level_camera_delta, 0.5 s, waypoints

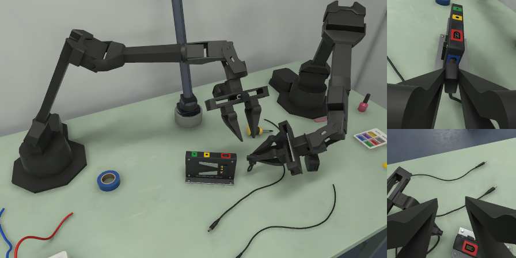R 129 446 515, 25 76 -60, -95 5 -32, 29. L 174 549 545, -83 54 12, 5 -14 99, 13. Camera 646, 0 64 77, 100 -1 0

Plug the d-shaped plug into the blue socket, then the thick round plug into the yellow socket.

R500500500500500500500 L503507516481508498490
